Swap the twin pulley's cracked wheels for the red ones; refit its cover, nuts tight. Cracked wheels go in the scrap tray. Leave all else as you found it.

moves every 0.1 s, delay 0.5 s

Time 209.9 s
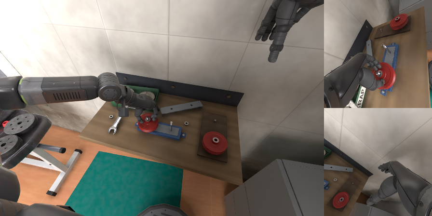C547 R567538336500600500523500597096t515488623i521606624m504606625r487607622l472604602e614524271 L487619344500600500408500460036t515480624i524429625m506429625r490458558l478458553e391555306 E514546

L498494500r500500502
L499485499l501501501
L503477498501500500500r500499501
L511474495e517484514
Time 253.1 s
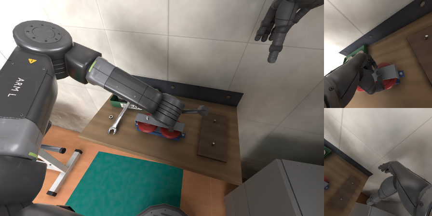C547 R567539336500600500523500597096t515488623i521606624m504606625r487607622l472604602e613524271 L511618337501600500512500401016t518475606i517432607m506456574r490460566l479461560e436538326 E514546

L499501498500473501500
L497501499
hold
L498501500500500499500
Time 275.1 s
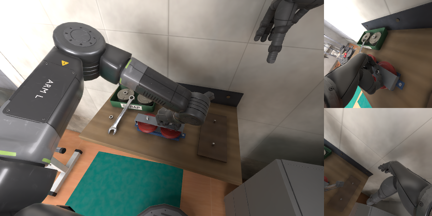C547 R567539336500600500523500597096t515488623i521606624m504606625r487607622l472604602e613524271 L511620336499600500558500418005t518468606i518441608m507456568r490460560l479460554e454539327 E514546

L500500499500557499500e483487492
L500501499500541499500
L500501499500528499500r500498499
L500501498500521500500e523481499
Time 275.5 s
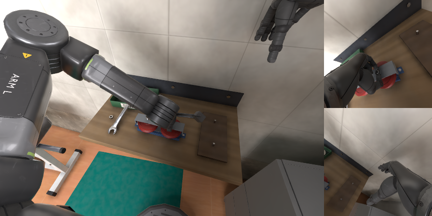C547 R567539336500600500523500597096t515488623i521606624m504606625r487607622l472604602e614524271 L511620337499600500475499403004t518468606i518441608m507456564r491459557l479459552e436533325 E514546

L499501498500520500500
L499501498499520500500e537472497
L499501499499519500500e538475497
L499501501500515500500e526488500
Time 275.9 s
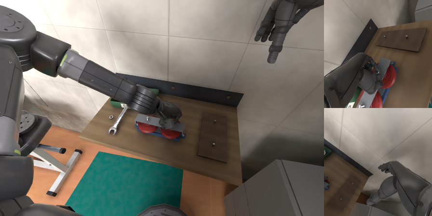C547 R567539336500600500523500597096t515488623i521606624m504606625r487607622l472604602e614524271 L512620337500600501419500441005t517467606i518440609m507455563r490459557l478459551e422529321 E514546

L499501501501511500500
L499501499500510500500
L499500499499509500500
L499501499498509500500
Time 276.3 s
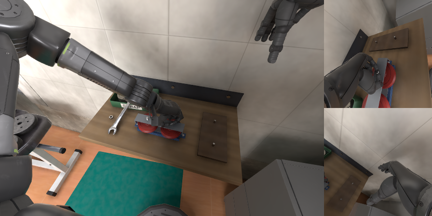C547 R567539336500600500523500597096t515488623i521606624m504606625r487607622l472604602e614524271 L512620336500600500406500466005t517467606i518440608m507455563r490457556l478459551e427521319 E514546

L499501498498509501500
L499501498499509500500e502521507
L499501498499510500500
L499501498499510500500
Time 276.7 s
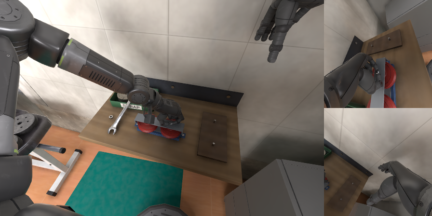C547 R567539336500600500523500597096t515488623i521606624m504606625r487607622l472604602e613524271 L512620337500600502402501482005t517467606i518440608m507455563r490457556l478459551e425523319 E514546

L499501498499509501500
L499501498499509501500
L499500498499509500500
L499500498498510500500
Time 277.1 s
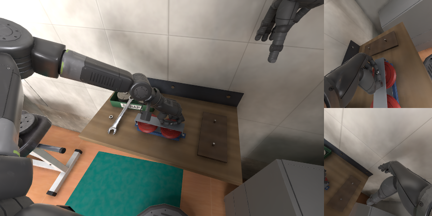C547 R567539335500600500523500597096t515488623i521606624m504606625r487607622l472604602e614524271 L512620337501600502400501494005t517467606i518440608m507455563r490457556l478459551e418534321 E514546

L499501498499518500500
L499501497499533501500
L499501497499546501500e536523514
L499501497499556501500
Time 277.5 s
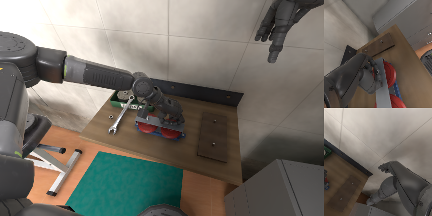C547 R567539336500600500523500597096t515488623i521606624m504606625r487607622l472604602e614524271 L512620337500600502400500507005t517467606i518440608m507455563r490457556l478459551e416541321 E514546

L499501496499562500500e561514515
L499501496499564500500e568510512
L498501496499564500500e572503508
L498500496499565500500e571500503
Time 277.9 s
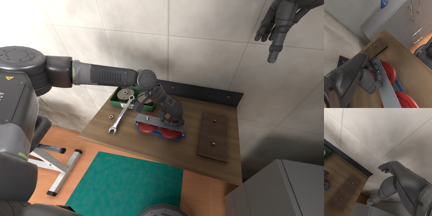C547 R567539336500600500523500597096t515488623i521606624m504606625r487607622l472604602e614524271 L512620337500600501407499538005t517467606i518440609m507455563r490457556l478459551e417549323 E514546

L497500496500565500500e569497500
L497500497500565500500e562495496
L497500497501561501500
L497500498501541501500
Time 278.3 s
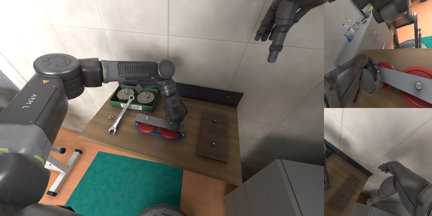C547 R567539336500600500523500597096t515488623i521606624m504606625r487607622l472604602e613524270 L512620336501600500465500594005t517468607i518441608m507455563r490457556l478459551e433555327 E514546

hold
L497500499500504500500
hold
hold
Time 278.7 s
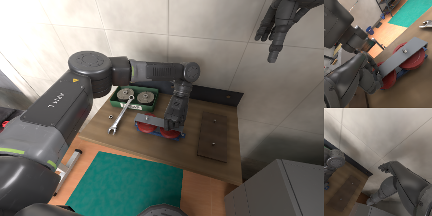C547 R566539335500600500523500597096t515488623i521606624m504606625r487607622l472604602e613524271 L512620335501600499549501587005t518468607i518441609m507455563r490457556l478459551e453554328 E514546

Lt500498499i501504498
L498500499501498499500t500500501i500501500
Lt500501500i500499500
L498500499500497499500t500502500i500498500
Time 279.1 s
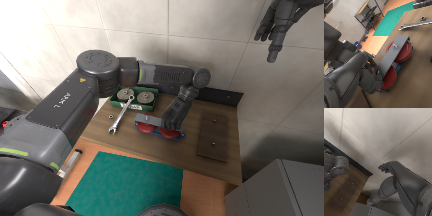C547 R566539335500600500523500597096t515488623i521606624m504606625r487607622l472604602e613524271 L512620335500600499570501572005t518468607i518441609m507455563r490457556l478459551e459553328 E514546

L498499499500493500500t500503500i500498499
L498498499500485500500t500503500i500497499
L499498500501467500500t499507499i499492500m500501504r500502503l500501501e500501500
L499499500500450500500t499504499i499493500m500501506r500503504l500502505
L499499501500439500500t499501499r500502506l500501504e475501502
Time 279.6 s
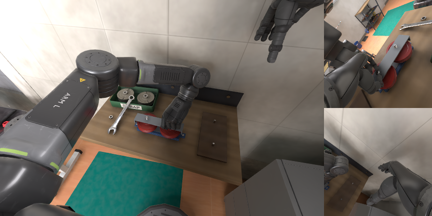C547 R566539335500600500523500597096t515488623i521606624m504606625r487607622l472604602e613524271 L512620335500600499569500573007t518469608i518440609m507455563r490457556l478459551e458553328 E514546

L499500501500437499500i500499499m499500506l500501503
L499500501500437499500m499500506r500500502l500500502e460498499
L499501501500436499500r500500502
L498500501500437499500r500500502l501500502e457490493
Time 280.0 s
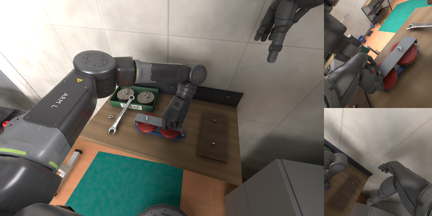C547 R566539336500600500523500597096t515488623i521606624m504606625r487607622l472604602e613524271 L512619335500600500552500585013t518473607i518436608m507455563r490458557l478459551e455554328 E514546

L498500501500438499500r500500502
L498500500500443499500r500500502l501500502e472477491
L498500500500449499500r500500502
L498500500501458499500e499461495
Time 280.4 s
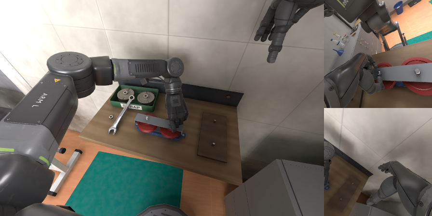C547 R567539336500600500523500597096t515488623i521606624m504606625r487607622l472604602e613524271 L512619336500600500472500596016t517475606i517432608m506456571r490460562l478460556e438555328 E514546

L498500499500470499500l500501501
L499500500500479499500
L499501500500484499500
L498501500500486500500e528465501
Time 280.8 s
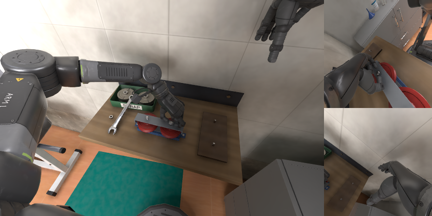C547 R567538335500600500523500597096t515488623i521606624m504606625r487607622l472604602e614524271 L512618336499600500410499544016t517474606i517432608m506456574r490460564l479460558e419550324 E514546

L498501500500486500500
L497500502501485500500
L497500501500486500500
L497500500499486500500e526480499
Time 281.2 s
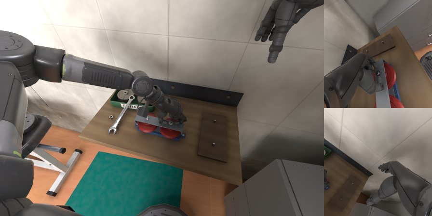C547 R567539336500600500523500597096t515488623i521606624m504606625r487607622l472604602e614524271 L512619337500600500400500500016t517474606i517432608m506456574r490460566l479461559e416539321 E514546

L498501499499480501500
L497501501500471500500
L497499503501463499500
L497499502501456499500
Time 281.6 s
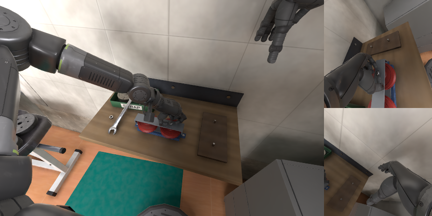C547 R567539336500600500523500597096t515488623i521606624m504606625r487607622l472604602e614524271 L512619337500600501402501480016t517474606i517432608m506456574r490460566l479461560e422526320 E514546

L499499500501447500500e537516516
L499500499500441500500
L499500498501437500500e569505516
L498502498500437500500
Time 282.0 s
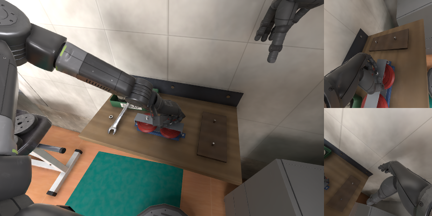C547 R567539336500600500523500597096t515488623i521606624m504606625r487607622l472604602e613524271 L511619336499600500411499455016t517474606i517432608m506456574r490460566l479461560e420528320 E514546

L497502498500437501500e574507508
Re511504489 L497502497499437501500e571506503
L498503497500437501500
L499505496500437501500e557518498
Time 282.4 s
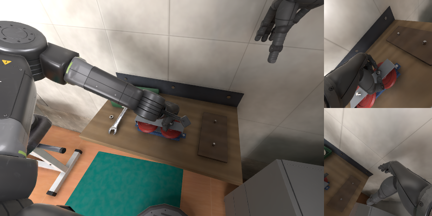C547 R567539336500600500523500597096t515488623i521606624m504606625r487607622l472604602e614524271 L511618337500600500459500409016t517474606i517432608m506456574r490460566l479461560e426537324 E514546

Re512509490 L499505497499438501500e550514496
L500504497499448501500e545501493
L499503498500470500500e531497494
hold
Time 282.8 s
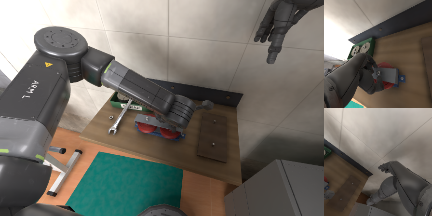C547 R567539336500600500523500597096t515488623i521606624m504606625r487607622l472604602e614524271 L511619337501600500541500409016t517474606i517432608m506456574r490460566l479461560e446541328 E514546

L497500500500499500500
hold
hold
Lt501498500i500502500
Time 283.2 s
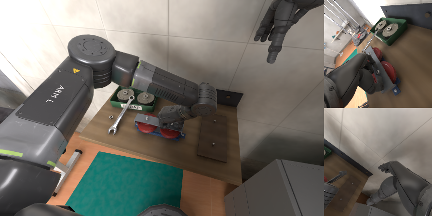C547 R567539336500600500523500597096t515488623i521606624m504606625r487607622l472604602e613524271 L511620335499600499594500467016t517474606i517432608m506456574r490460566l479461560e459544327 E514546

Lt501495500i500505500
hold
Li500505500
Li501505500
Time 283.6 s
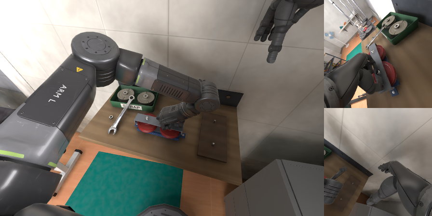C547 R566539336500600500523500597096t515488623i521606624m504606625r487607622l472604602e613524271 L511620335499600500597500476016t517474606i517432608m506456574r490460566l479461560e461543327 E514546

Lt500499500i501505500
Lt500498500i501505500
Lt500501500i500501500
Lt500499499i500502499r500500499l500499499
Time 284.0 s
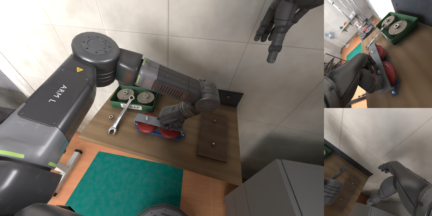C547 R567539336500600500523500597096t515488623i521606624m504606625r487607622l472604602e613524271 L511620335499600500597501476010t518471607i517435608m506456574r490460566l479461560e461543327 E514546

L499501499t500496498i500504497m500500497r500500497l501499498
L499501499500503500500t501494497i501506496l501500497
L498501500500522500500i501505497m500500497r500500497l501500497
L497501501500545499500t500495498i501507497m500500497r500500497e502484497
L497501501500560499500m500500497r500500497l501500498
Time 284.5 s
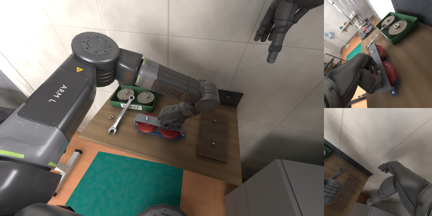C547 R567539336500600500523500597096t515488623i521606624m504606625r487607622l472604602e613524271 L511620335499600500597501476007t518470607i518440608m506456574r490460566l479461560e461543327 E514546

L498501501500564500500m500500497r500500497l500500498e482488500
L499501502500565500500m500500497r500500497l500500498e472496501
L499501502500564500500
L500501501500564499500m500500497r500499498l500499498
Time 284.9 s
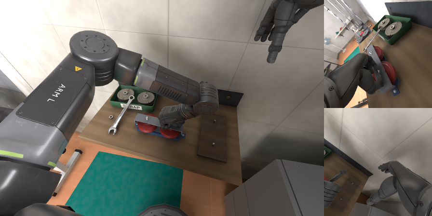C547 R567539336500600500523500597096t515488623i521606624m504606625r487607622l472604602e613524271 L511620335499600499591500459005t518468606i518440607m506456570r490460562l479461556e460543327 E514546

L500501501500564500500e460492494
L500501500500564500500e466488491
L500501500500563500500m500499498r499499499l500499499
L500501499500549499500e491484493
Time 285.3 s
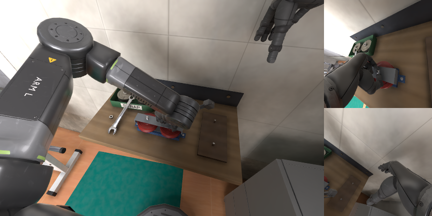C547 R567539336500600500523500597096t515488623i521606624m504606625r487607622l472604602e613524271 L511620336499600499528500404005t518467606i518440608m506456567r490460559l479461554e448537327 E514546

L500501499500533499500
L500501498500522499500r500499499l500499499
L500501498500519500500
L500501498500519500500
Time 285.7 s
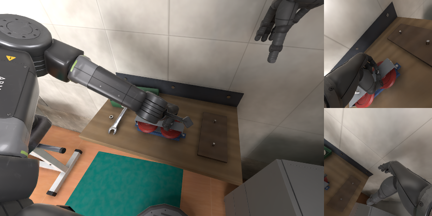C547 R567539336500600500523500597096t515488623i521606624m504606625r487607622l472604602e614524271 L511620337499600500445499417005t517467606i518440608m506456564r491459558l479460552e427534324 E514546

L500501497499519500500
L499501498499518500500e542469497
L499500500500514500500e528485500
L499501500501511500500e507507505
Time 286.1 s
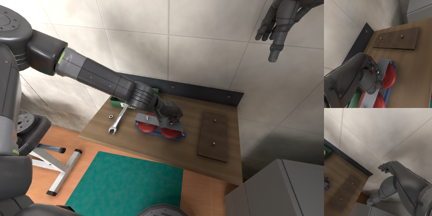C547 R567538335500600500523500597096t515488623i521606624m504606625r487607622l472604602e614524271 L511620337500600501414500449005t517467606i518440608m506455563r490458556l478458551e421529320 E514546

L500501498500510500500e492524509
L499501498499510500500
L499501498498510500500
L499501498499510500500
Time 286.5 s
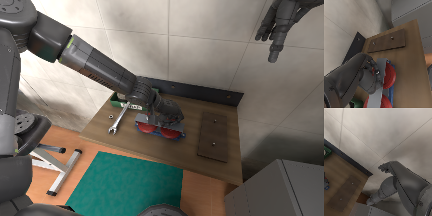C547 R567539335500600500523500597096t515488623i521606624m504606625r487607622l472604602e614525271 L512620337500600501404500472005t517467606i518440608m506455563r490458556l478458551e429519318 E514546

L499501498499510500500e504522507
L499501498499509500500
L499501498499509500500e508519507
L499501498499510501500
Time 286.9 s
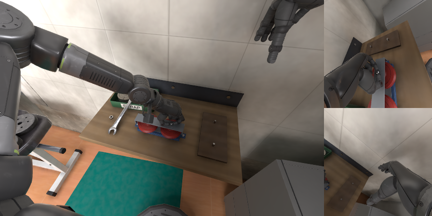C547 R567539336500600500523500597096t515488623i521606624m504606625r487607622l472604602e614524271 L512620337501600502401501486005t517468606i518440608m506455563r490458556l478458551e423527320 E514546

L499501498499510501500e511515507
L499501498499510500500
L499501497499510500500e511514506
L500501497500521500500e515529508
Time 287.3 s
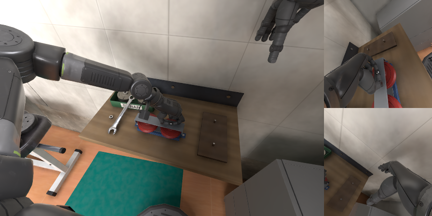C547 R567539335500600500523500597096t515488623i521606624m504606625r487607622l472604602e614524271 L512620337501600501400501499005t517468606i518440608m506455563r490458556l478458551e417537321 E514546

L500501497500536500500e525541511
L499501497499549500500
L499501496499558501500
L499501496499555501500
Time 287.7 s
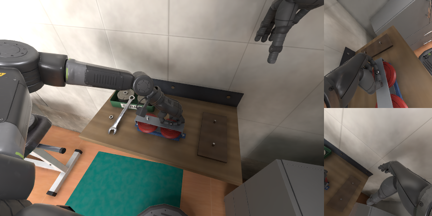C547 R567539336500600500523500597096t515488623i521606624m504606625r487607622l472604602e614524271 L512620337501600501401500512005t517468606i518440608m506455563r490458556l478458551e415545321 E514546

L499501497499535500500e544502509
hold
hold
L498501497500500500500
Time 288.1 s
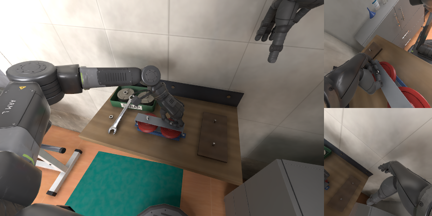C547 R567539336500600500523500597096t515488623i521606624m504606625r487607622l472604602e614524271 L512620337501600501419500559005t517468606i518440608m506455563r490458556l478458551e419558324 E514546

hold
Lt500496498i501506497r500499500
Lt500499499i500502499
Lt500501500i500499500r500501500
